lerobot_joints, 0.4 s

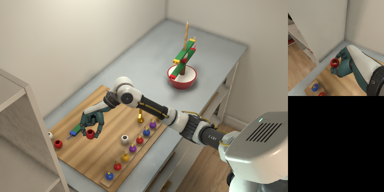R joints 36 44 98 71 -78 27, 580 -335 169, 4 62 -78, 100 -4 2, 18, tips 15 23 124, 15 69 125, 7 44 64, -10 41 57, -22 41 52. Torso joints 247. Base. Camera 254 330 1074, 12 -70 -70, -99 -17 0
{"j1.pos": 35.9, "j2.pos": 44.3, "j3.pos": 97.8, "j4.pos": 71.2, "j5.pos": -77.5, "j6.pos": 26.9, "grip.pos": 19, "thumb_x.pos": 15.3, "thumb_y.pos": 23.5, "thumb_z.pos": 124.2, "index_x.pos": 15.0, "index_y.pos": 68.7, "index_z.pos": 125.4, "middle_x.pos": 6.8, "middle_y.pos": 44.4, "middle_z.pos": 63.6, "ring_x.pos": -9.6, "ring_y.pos": 41.1, "ring_z.pos": 56.7, "little_x.pos": -21.7, "little_y.pos": 41.5, "little_z.pos": 51.6, "t1.pos": 247.4, "forward.pos": 0.0, "left.pos": 0.0, "turn_left.pos": 0.0}

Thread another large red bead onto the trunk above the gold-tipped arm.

{"j1.pos": 52.4, "j2.pos": 44.4, "j3.pos": 89.2, "j4.pos": 69.9, "j5.pos": -88.5, "j6.pos": 27.6, "grip.pos": 3, "thumb_x.pos": 16.4, "thumb_y.pos": 41.8, "thumb_z.pos": 119.4, "index_x.pos": 17.6, "index_y.pos": 50.2, "index_z.pos": 120.4, "middle_x.pos": 6.8, "middle_y.pos": 44.3, "middle_z.pos": 63.5, "ring_x.pos": -10.1, "ring_y.pos": 42.5, "ring_z.pos": 56.0, "little_x.pos": -21.3, "little_y.pos": 41.4, "little_z.pos": 51.6, "t1.pos": 247.4, "forward.pos": 0.0, "left.pos": 0.0, "turn_left.pos": 0.0}
